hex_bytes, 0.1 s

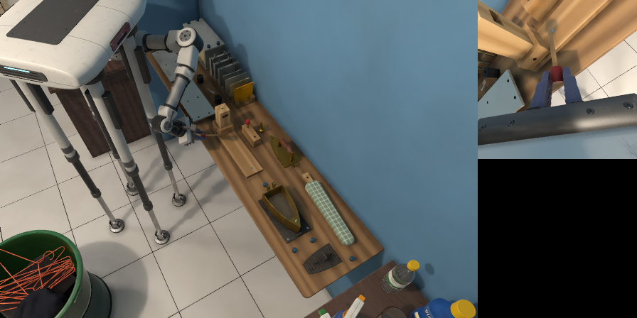R -162 1183 982, 61 72 34, 12 34 -93, 19. Base. Camera 1272, 0 81 59, 100 0 0

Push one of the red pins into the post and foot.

79E7D480481481C715FFF800800800
